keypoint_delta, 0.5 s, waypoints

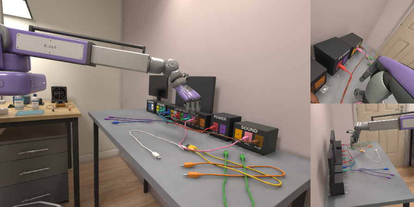R 176 141 713, 16 97 16, 59 4 -81, 5, tips 15 31 122, 15 65 123, 6 36 87, -9 31 78, -18 32 70. Base. Camera 248, 1 14 99, 100 -5 0

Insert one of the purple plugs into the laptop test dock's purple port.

R501502500499499503504499496t500500500i500500500m500500500r500499500l500500501 B489510500
